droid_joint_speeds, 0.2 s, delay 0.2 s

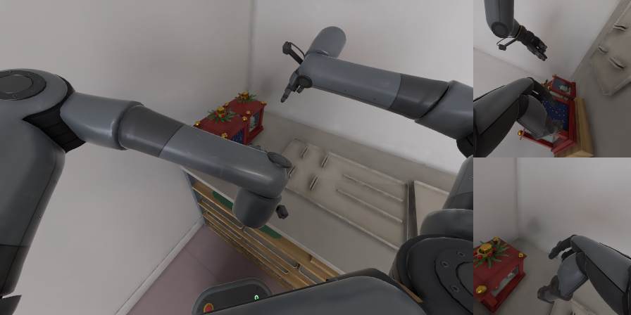R joints 74 83 -64 105 64 -67 92, 682 -317 249, 23 27 -93, 78 -63 1, 41, tips 17 6 124, 27 84 125, 6 43 75, -13 40 66. L joints 103 27 -86 121 -150 94 -99, 451 -110 145, 62 18 -76, -72 53 -46, 17, tips 17 -23 124, 25 -69 125, 6 -44 75, -13 -40 67. Torso joints 545. Base. Camera 128 -15 521, 68 -13 -72, -18 -98 0

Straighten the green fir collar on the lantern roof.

[0.28, -0.65, -0.10, -0.78, 0.02, -0.06, -0.77, 0.80, 0.000, 0.022, 0.000, -0.004, -0.034, 0.000, 0.000, 0.000, 0.000, 0.000, 0.000, 0.000, 0.00, 0.01, 0.00, 0.00, 0.00, -0.01, 0.00, 0.83, 0.000, 0.000, 0.000, 0.000, 0.000, 0.000, 0.000, 0.000, 0.000, 0.000, 0.000, 0.000, 0.000, 0.000, 0.000, 0.00]
